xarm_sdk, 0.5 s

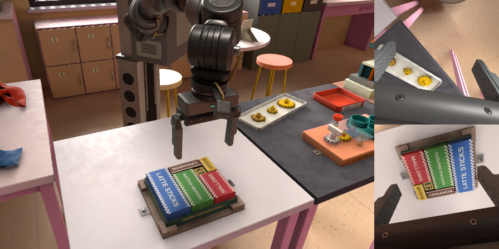R 494 -723 207, -1 0 -100, -66 -75 0, 110. L 312 -54 290, 0 0 -100, 0 100 0, 110. Camera 658 -1207 575, -33 78 -53, 91 40 3
right.set_servo_cartesian([493.8, -722.5, 207.2, 179.9, 0.4, -41.3])
right.set_gripper_position(848)
left.set_servo_cartesian([312.4, -54.0, 290.2, 179.9, 0.0, -180.0])
left.set_gripper_position(850)

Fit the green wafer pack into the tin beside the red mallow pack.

finish()
